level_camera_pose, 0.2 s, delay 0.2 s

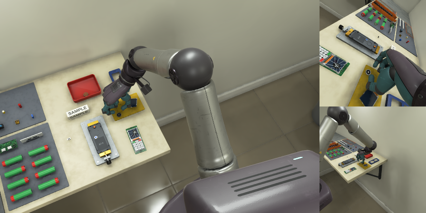R -117 1068 590, 6 99 -13, -90 0 -43, 12, tips 17 28 107, 17 66 108, 7 43 74, -10 41 66, -22 39 60. Base. Camera 1089, 3 87 50, 100 -3 0
R471767397506599487410500457012t500500500i500500500m500500500r500500500l500500500 B500500500

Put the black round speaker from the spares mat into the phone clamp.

R471772396506599487410500457012t500500499
